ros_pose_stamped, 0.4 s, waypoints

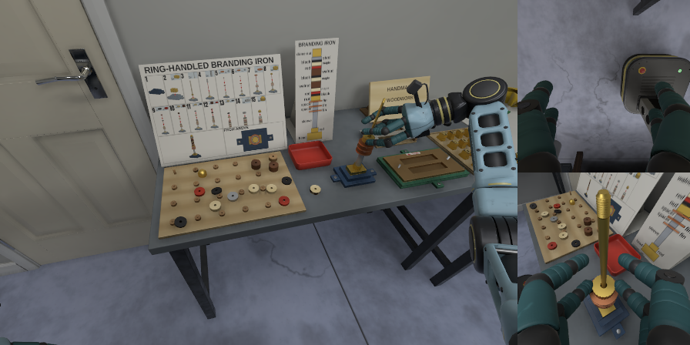R 570 -404 946, 42 73 -54, 87 -49 0, 32, tips 19 -24 131, 19 24 131, -19 20 132, -19 -21 132. L 251 369 789, 0 0 -100, 0 -100 0, 112, tips 19 66 131, 19 -66 131, -19 -66 131, -19 66 131. Base. Head -12 45. Camera 132 -17 1303, 69 -15 -71, -21 -98 0
right_pose: {position: {x: 0.5696, y: -0.4039, z: 0.9458}, orientation: {x: -0.759, y: -0.441, z: -0.415, w: 0.241}}
right_gripper: {position: 0.0321}
right_thumb: {thumb_x: 0.0186, thumb_y: -0.0242, thumb_z: 0.1311}
right_index: {index_x: 0.0186, index_y: 0.0241, index_z: 0.1312}
right_middle: {middle_x: -0.0186, middle_y: 0.0203, middle_z: 0.1322}
right_ring: {ring_x: -0.0186, ring_y: -0.0206, ring_z: 0.1322}
left_pose: {position: {x: 0.2508, y: 0.3694, z: 0.7885}, orientation: {x: 1.000, y: 0.000, z: -0.001, w: 0.001}}
left_gripper: {position: 0.1117}
left_thumb: {thumb_x: 0.0186, thumb_y: 0.0661, thumb_z: 0.1310}
left_index: {index_x: 0.0186, index_y: -0.0661, index_z: 0.1310}
left_middle: {middle_x: -0.0186, middle_y: -0.0661, middle_z: 0.1310}
left_ring: {ring_x: -0.0186, ring_y: 0.0661, ring_z: 0.1310}
base: {forward: 0.0000, left: 0.0000, turn_left: 0.000}
head: {pan: -0.208, tilt: 0.784}

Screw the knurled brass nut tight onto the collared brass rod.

right_pose: {position: {x: 0.5705, y: -0.4065, z: 0.9474}, orientation: {x: -0.867, y: -0.132, z: -0.475, w: 0.072}}
right_index: {index_x: 0.0186, index_y: 0.0240, index_z: 0.1312}
right_middle: {middle_x: -0.0186, middle_y: 0.0071, middle_z: 0.1282}
right_ring: {ring_x: -0.0186, ring_y: -0.0075, ring_z: 0.1282}
left_pose: {position: {x: 0.2508, y: 0.3693, z: 0.7886}, orientation: {x: 1.000, y: 0.000, z: 0.000, w: 0.001}}
